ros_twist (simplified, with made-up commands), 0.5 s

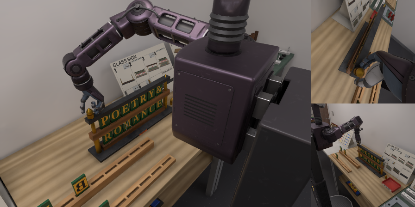R 509 30 240, 13 38 -91, -30 -86 -41, 36, tips 12 15 105, 20 64 106, 5 64 106, -8 33 55, -18 33 50. Base. Camera -86 394 729, 50 -65 -58, -80 -60 -1

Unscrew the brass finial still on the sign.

twist: {linear: {x: 0.001, y: 0.000, z: -0.001}, angular: {x: 0.00, y: 0.00, z: 0.00}}
gripper: {position: 0.021}
thumb: {thumb_x: 0.000, thumb_y: 0.015, thumb_z: 0.000}
index: {index_x: 0.000, index_y: -0.021, index_z: 0.000}
middle: {middle_x: 0.000, middle_y: -0.020, middle_z: 0.000}
ring: {ring_x: 0.000, ring_y: 0.000, ring_z: 0.000}
little: {little_x: 0.000, little_y: 0.000, little_z: 0.000}
cmd_vel: {linear: {x: 0.000, y: 0.000}, angular: {z: 0.000}}
